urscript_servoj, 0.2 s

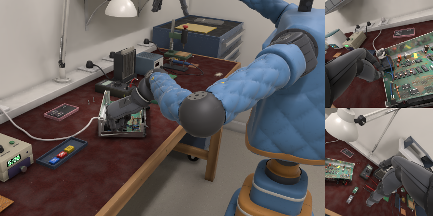R joints 118 10 -74 91 -104 103 -102, 498 19 375, 0 0 -100, 100 0 0, 96, tips 17 -13 122, 29 106 124, 6 107 125, -18 107 121. L joints 62 67 -73 121 33 -75 104, 514 333 40, 17 -21 -96, -78 -63 0, 0, tips 17 -39 124, 24 -54 125, 6 -44 68, -13 -42 61. Torso joints 345. Camera 31 1116 546, 36 -83 -42, -90 -42 7
servoj([2.0634, 0.1710, -1.2992, 1.5875, -1.8236, 1.7961, -1.7887]) # right
rq_move(0) # right
set_thumb([0.017, -0.013, 0.122]) # right
set_index([0.029, 0.106, 0.124]) # right
set_middle([0.006, 0.107, 0.125]) # right
set_ring([-0.018, 0.107, 0.121]) # right
servoj([1.0830, 1.1766, -1.2695, 2.1198, 0.5719, -1.3053, 1.8237]) # left
rq_move(255) # left
set_thumb([0.017, -0.039, 0.124]) # left
set_index([0.024, -0.054, 0.125]) # left
set_middle([0.006, -0.044, 0.068]) # left
set_ring([-0.013, -0.042, 0.061]) # left
set_torso([0.345])

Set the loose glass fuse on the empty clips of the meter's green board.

servoj([1.0876, 1.1654, -1.2705, 2.1129, 0.5767, -1.3199, 1.8154]) # left
set_thumb([0.018, -0.043, 0.123]) # left
set_index([0.024, -0.050, 0.124]) # left
